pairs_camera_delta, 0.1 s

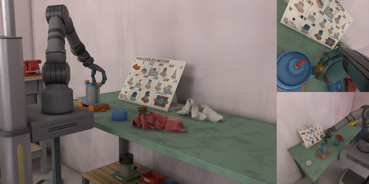R -214 -47 1802, -1 98 20, 98 -3 19, 17, tips 11 24 104, 20 54 105, 6 54 105. Base. Camera 463, 1 -98 -20

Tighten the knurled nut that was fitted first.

position x=+1 y=+0 z=-1 rotation rx=+0.0 ry=-4.7 rz=-1.0 grip=-13 thumb thumb_x=-1 thumb_y=-1 thumb_z=+0 index index_x=+1 index_y=-1 index_z=+0 | base forward=+0 left=+0 turn_left=+0.0
